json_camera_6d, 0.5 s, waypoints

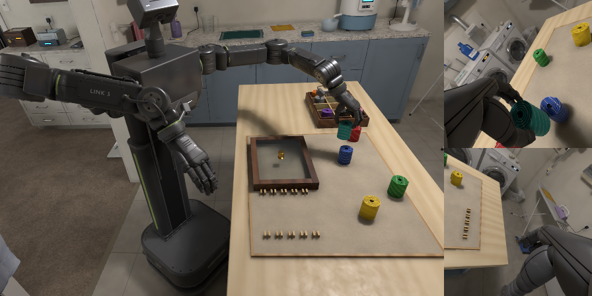R -55 71 682, 7 81 59, 75 35 -56, 81, tips 13 -10 103, 18 89 104, 3 90 105, -11 90 102, -24 88 86. L 453 -91 1047, 7 81 58, -83 -28 49, 44, tips 13 -11 104, 20 -67 105, 6 -67 105, -8 -35 47, -18 -35 43. Base. Camera 723, -7 -81 -59
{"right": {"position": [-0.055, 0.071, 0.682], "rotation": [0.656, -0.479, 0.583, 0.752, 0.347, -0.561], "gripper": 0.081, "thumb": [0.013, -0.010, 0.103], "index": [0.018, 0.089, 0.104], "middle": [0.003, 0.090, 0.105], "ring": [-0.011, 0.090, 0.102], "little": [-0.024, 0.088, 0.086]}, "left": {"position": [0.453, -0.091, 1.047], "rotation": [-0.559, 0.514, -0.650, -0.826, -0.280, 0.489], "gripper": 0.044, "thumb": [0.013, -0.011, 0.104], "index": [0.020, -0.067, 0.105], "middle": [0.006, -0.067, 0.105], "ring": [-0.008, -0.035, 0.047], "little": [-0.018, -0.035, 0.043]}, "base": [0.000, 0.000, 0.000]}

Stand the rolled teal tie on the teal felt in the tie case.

{"right": {"position": [-0.055, 0.071, 0.682], "rotation": [0.656, -0.478, 0.584, 0.752, 0.347, -0.561], "gripper": 0.081, "thumb": [0.013, -0.010, 0.103], "index": [0.018, 0.089, 0.104], "middle": [0.003, 0.090, 0.105], "ring": [-0.011, 0.090, 0.102], "little": [-0.024, 0.088, 0.086]}, "left": {"position": [0.504, -0.223, 1.224], "rotation": [-0.485, 0.536, -0.691, -0.872, -0.240, 0.426], "gripper": 0.030, "thumb": [0.013, -0.024, 0.104], "index": [0.019, -0.062, 0.104], "middle": [0.005, -0.061, 0.104], "ring": [-0.008, -0.035, 0.047], "little": [-0.018, -0.035, 0.043]}, "base": [0.000, 0.000, 0.000]}
